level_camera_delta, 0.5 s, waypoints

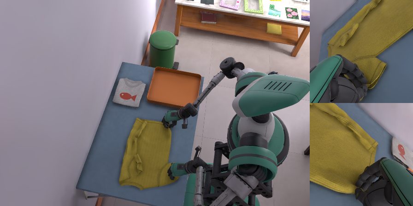R 147 1691 1034, -3 100 -1, -98 -3 20, 0, tips 16 42 121, 21 57 124, 4 58 124, -13 56 122, -28 58 109. L 179 1691 733, -2 100 0, 98 2 -20, 0, tips 16 -44 121, 21 -57 124, 4 -57 124, -12 -56 122, -28 -58 109. Base. Camera 1705, 3 81 58, 100 -4 0

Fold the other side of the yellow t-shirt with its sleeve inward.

R501502500500500498499t500500501i500497500m500498501r500497500l500496500 L502504499500500500502t500502501i500502500m500499501r500502500l500502500 B500500500
